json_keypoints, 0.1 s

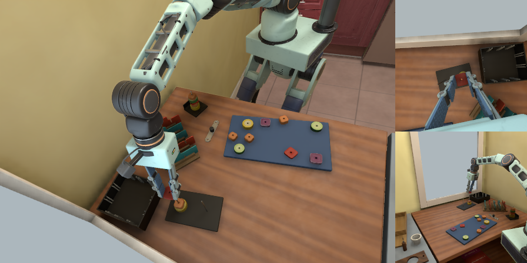R 763 124 150, 24 14 -96, 50 -87 0, 30. Base. Camera 794 404 689, -32 -51 -80, -67 72 -19
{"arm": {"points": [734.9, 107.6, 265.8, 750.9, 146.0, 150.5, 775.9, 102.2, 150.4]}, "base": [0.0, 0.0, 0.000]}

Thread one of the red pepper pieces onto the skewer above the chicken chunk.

{"arm": {"points": [733.1, 106.8, 250.1, 749.5, 144.8, 134.8, 773.8, 102.1, 134.7]}, "base": [-0.1, 0.1, 0.000]}
